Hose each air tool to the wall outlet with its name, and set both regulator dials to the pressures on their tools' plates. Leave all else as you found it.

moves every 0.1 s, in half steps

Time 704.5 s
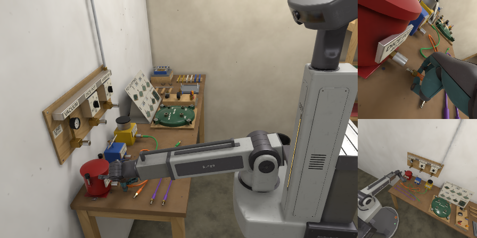C529 R425727497500600500514500599000t518537603i519560604m507533570r492528564l483531557e449673467

hold
R495498503499506502500
R492494504499512504500
R492494506501512504500
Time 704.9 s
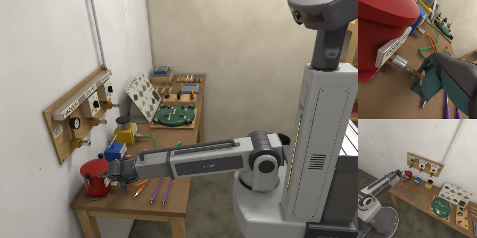C529 R424726497498600500519500598000t518537603i519560604m507533570r492528564l483531557e448672467

R492496504501510504500
R495498503
R497498501500502500500
R499500502
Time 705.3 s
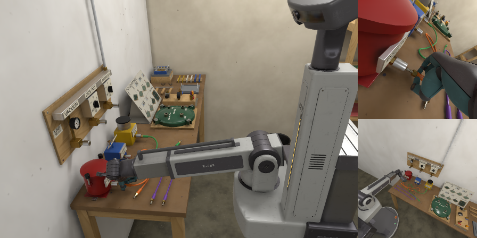C529 R423726497496600501523500597000t518537603i519560604m507533570r492528564l483531557e447672467

hold
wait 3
R497500503
R495500503
R495500503
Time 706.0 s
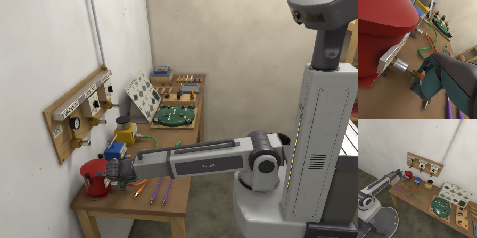C529 R423726498496600501523500597000t518537603i519560604m507533570r492528564l483531557e446672467

R493500502
R493500502
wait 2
R499500502
hold
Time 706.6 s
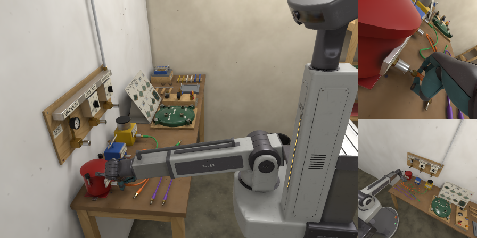C529 R422726498496600501523500597000t518537603i519560604m507533570r492528564l483531557e445672468

hold
R496500501
R493500502t502513493i503487491r499501499
R491502501t503520487i505480485m500500501l501500501
R489502501t504524483i506477481
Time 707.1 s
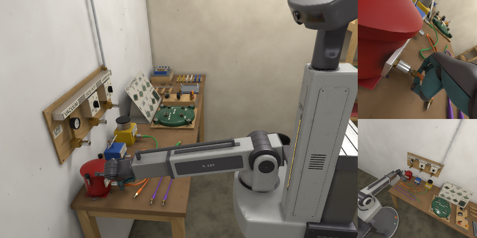C529 R421726498496600501523500597000t517537603i519559603m507533570r492529565l483531557e445672468

R487502500t505525482i506477480
R485502499i506477480m500500499r500500498
R482502498
R484502499
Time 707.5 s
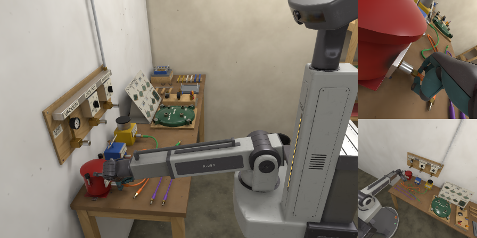C529 R419726498496600501523500597000t517538603i519559603m507532570r492529564l483531557e443672468

R484502499
R480502497
R478502497
R476502496
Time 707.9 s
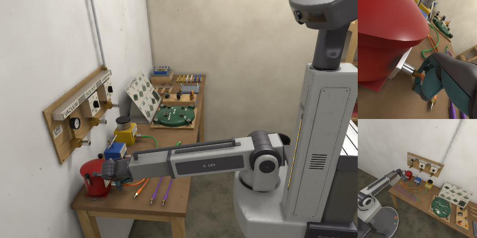C529 R418726498496600501524500597000t515538603i519560604m507533570r492529564l483531557e441672468

R476502496
R473502497
R476502496
R474504496
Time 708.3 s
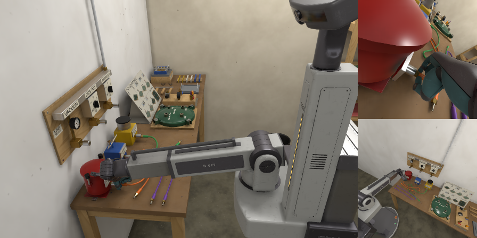C529 R417726498496600501524500597000t514540602i518561604m507533570r492529564l483531557e439672468

R474504496
hold
hold
R482502498
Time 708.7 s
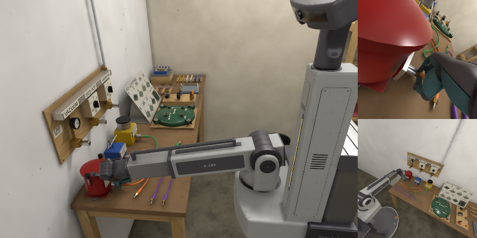C529 R416726498496600501525500597000t514541601i518562605m507533570r492529564l483531557e439673468

R490502499t508521484
R496502499
R503502499
R504502499
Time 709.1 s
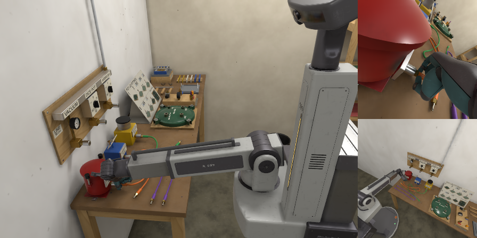C529 R417726498495600501523500597000t515540602i518561604m507532570r492529564l483531557e441672468

R505500497
hold
hold
hold
R500502500t503517489i504479486l501500500
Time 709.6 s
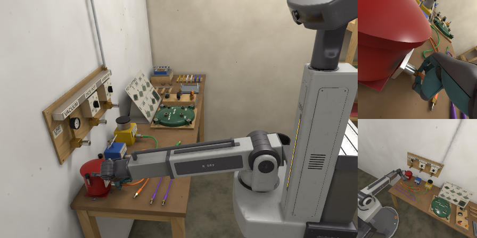C529 R417726498496600501523500597000t516540602i519561604m507532570r492529564l483531557e441672467

R498502499t501506497i501492496r500500499l501500500
R496502501t501500500i500501500r500500501l500500501
R496502501t501499500r500500501l500500501
R498502499i500501500r499500500
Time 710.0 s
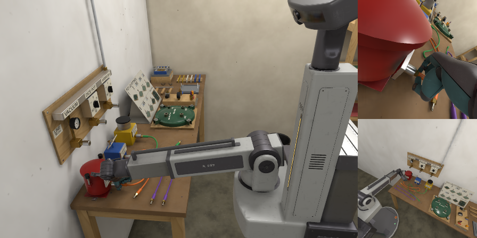C529 R417726498496600501523500597000t515538602i518563605m507532570r492529565l483531557e440672468

R500502500t501499501r500500499
Rt501497501i500502500
Rt500496502i500502500
Rt500497501i500503500
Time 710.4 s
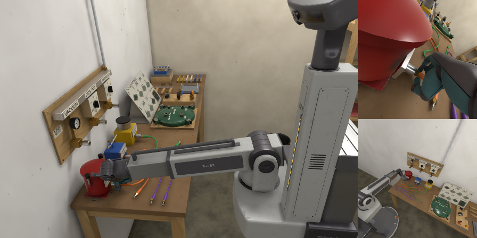C529 R417726497496600501523500597000t516535603i518566605m507532570r492529565l483531557e441672467

Rt500499499i500501500
R502496501t501497500i500499500m500501507r500500503l500500505
R506482500500502500500m500501511r499501506
R515466501500504500500t501497501m500502512l500501510
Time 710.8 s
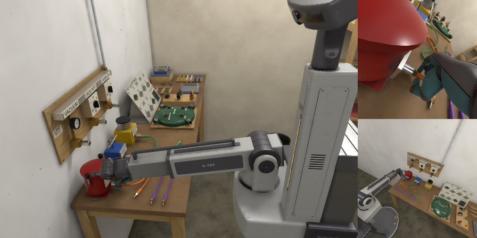C529 R418724497496600501524500597002t517532603i518566605m507533578r492529569l483531561e441671467

R533462503500510500500m500502508
R553464505500520500500t500498500m500502506r500501503l500501505
R577474515497534501500m500501503r500501503l500502504
R594482529497546501500t500500501i500499500m500501503r500501503l500501502
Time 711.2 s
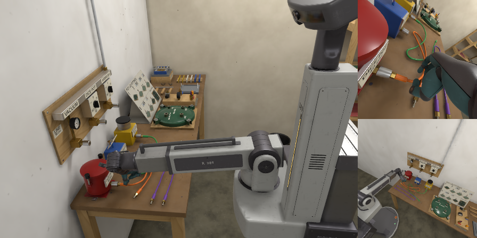C529 R432717499495600501542501591005t517530603i518565605m507535585r492530575l482532567e449664469

R597488558498552499500r499501503l500501502
R588492584498556499500t500501500r500501503l500500502
R576496601498556499500m499501501
R569498610498556499500r500500501
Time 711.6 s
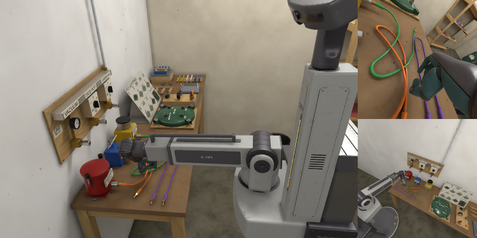C529 R450715517495600501574503567004t517531604i518565605m506536586r492532578l482532569e458662485

R566498613500556500500m500501501l500500502
R564498612500554500500
R564498612500554500500
R563500614500554500500
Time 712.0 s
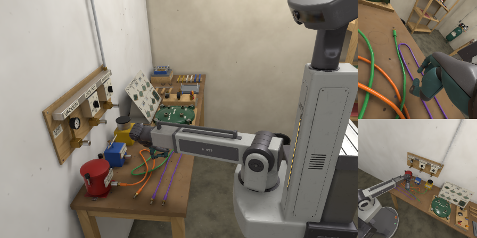C529 R465714540494600502595505532004t517532604i518565605m507537587r491531578l482532570e463661511

R559506613502554501500
R555512613502554501500
R550522616502556501500
R544530614502554501500
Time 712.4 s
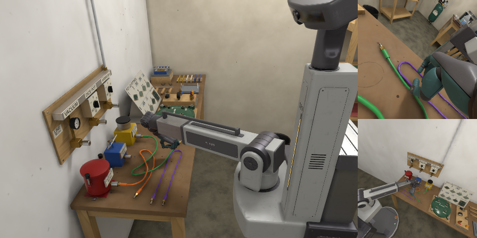C529 R477718565495600505599506491004t517532604i518565605m507537587r491531578l482532570e469663540

R539536610502552501500
R533536602502548501500
R528532587504540501500
R523526571504532501500
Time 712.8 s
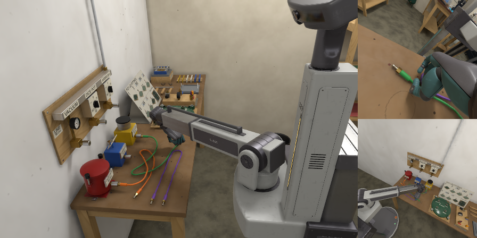C529 R484725585496600508591507459004t517532604i518565605m507537587r491531578l482532570e475670568

R515518549500524500500
R510512533498516499500
R503506516
hold
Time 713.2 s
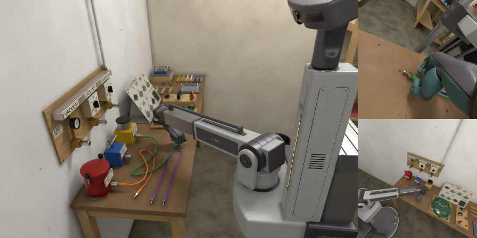C529 R487728591497600507586506450004t517532604i518565605m507537587r491531578l482532570e477672579

hold
hold
hold
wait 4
R496502499503498499500
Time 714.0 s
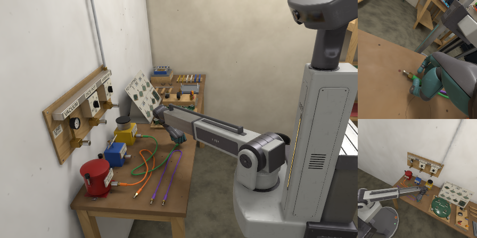C529 R487728591497600508587507451004t517532604i518565605m507537587r491531578l482532570e477672578

R494506500503494497500
R494508500500490494500
R494510500497492491500
R496514501
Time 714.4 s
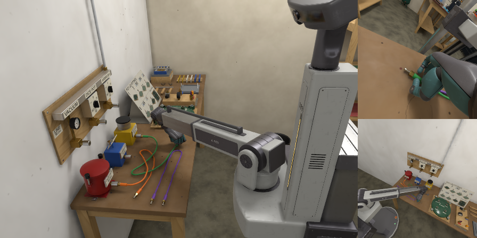C529 R486730591501600507589502455004t517532604i518565605m507537587r491531578l482532570e474675577

R497520501499498497500
R500520500
R498514499
R498508499
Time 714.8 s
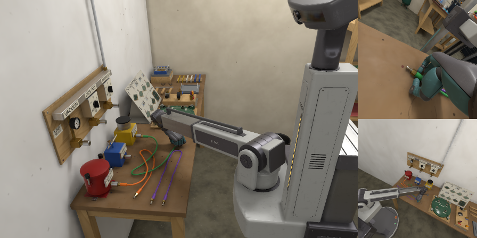C529 R486733592502600507590501456004t517532604i519564604m507537587r491531578l482532570e473678578

Rt500501500i499499500
Rt500505500i500496500
hold
hold
Rt501502499i501497500
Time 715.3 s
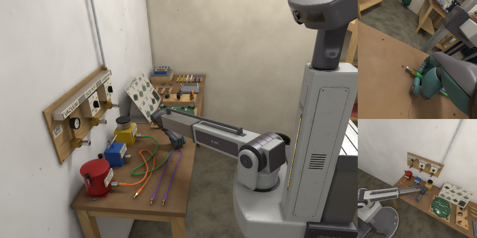C529 R486733592502600507590502456000t517534604i519561603m507537587r491531578l482532570e473678578

Rt502512493i503488493m500498496r500499496l501500497
Rt503521486i504480486l502499496
Rt503524484i503479483m500498496r500499496
Ri501479484m500498496r500499496l502500496
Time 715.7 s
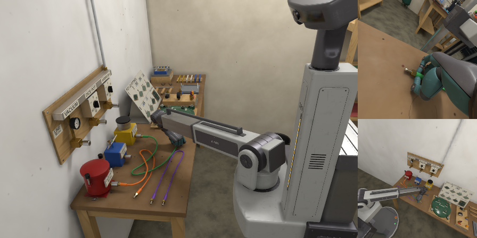C529 R486733592502600507590502456000t517537602i521558602m507535583r492530575l483531567e473678578

Rt504522487i503481486m500498496r500499496l502500496
Rt504520488i503482487m500499496r500499496
Rt504519489i503483489m500499496r500499496l501499496
Rt504517490i503484490m500499496r500499496l500499496
